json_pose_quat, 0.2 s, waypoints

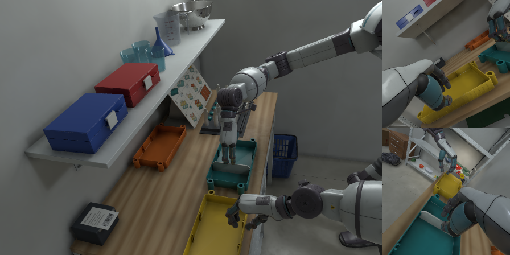R 765 26 83, 2 4 -100, 33 94 5, 12, tips 21 42 153, 34 75 155, 8 74 154. L 774 357 89, 32 -11 -94, -89 32 -34, 20, tips 21 -38 153, 34 -78 155, 9 -79 155. Base. Camera 870 963 883, 4 -83 -55, -99 3 -12
{"right": {"position": [0.765, 0.026, 0.083], "rotation": [0.006, 0.170, 0.985, 0.024], "gripper": 0.012, "thumb": [0.021, 0.042, 0.153], "index": [0.034, 0.075, 0.155], "middle": [0.008, 0.074, 0.154]}, "left": {"position": [0.774, 0.357, 0.089], "rotation": [0.101, -0.568, 0.805, -0.139], "gripper": 0.020, "thumb": [0.021, -0.038, 0.153], "index": [0.034, -0.078, 0.155], "middle": [0.009, -0.079, 0.155]}, "base": [0.000, 0.000, 0.000]}

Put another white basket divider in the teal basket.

{"right": {"position": [0.757, 0.001, 0.094], "rotation": [0.003, 0.207, 0.978, 0.021], "gripper": 0.013, "thumb": [0.021, 0.041, 0.153], "middle": [0.009, 0.074, 0.155]}, "left": {"index": [0.034, -0.078, 0.154], "middle": [0.009, -0.078, 0.155]}}
